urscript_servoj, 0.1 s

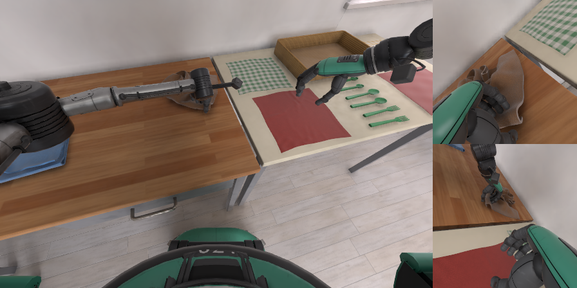R joints 101 77 -96 100 120 -51 -45, 516 -281 948, 7 11 -99, 55 83 13, 45, tips 15 17 124, 21 77 125, 4 77 126, -13 77 122, -28 79 109. L joints 83 24 -93 87 34 -73 85, 609 45 827, 9 2 -100, -98 -18 -9, 36, tips 15 -21 124, 21 -72 125, 4 -73 125, -13 -73 122, -28 -75 110. Torso joints 230. Base. Head 0 49. Camera 137 0 1267, 55 0 -84, 0 -100 0
servoj([1.7551, 1.3427, -1.6711, 1.7488, 2.0868, -0.8935, -0.7789]) # right
rq_move(136) # right
set_thumb([0.015, 0.017, 0.124]) # right
set_index([0.021, 0.077, 0.125]) # right
set_middle([0.004, 0.077, 0.126]) # right
set_ring([-0.013, 0.077, 0.122]) # right
set_little([-0.028, 0.079, 0.109]) # right
servoj([1.4479, 0.4207, -1.6174, 1.5112, 0.5888, -1.2699, 1.4781]) # left
rq_move(159) # left
set_thumb([0.015, -0.021, 0.124]) # left
set_index([0.021, -0.072, 0.125]) # left
set_middle([0.004, -0.073, 0.125]) # left
set_ring([-0.013, -0.073, 0.122]) # left
set_little([-0.028, -0.075, 0.110]) # left
set_torso([0.230])
set_base([0.000, 0.000, 0.0000])
set_head([-0.0007, 0.8500])

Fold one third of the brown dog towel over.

rq_move(137) # right
set_index([0.021, 0.076, 0.125]) # right
set_middle([0.004, 0.076, 0.125]) # right
servoj([1.4446, 0.4188, -1.6183, 1.5071, 0.5854, -1.2669, 1.4792]) # left
set_ring([-0.013, -0.074, 0.122]) # left
set_base([0.000, 0.000, -0.0001])
set_head([-0.0027, 0.8477])
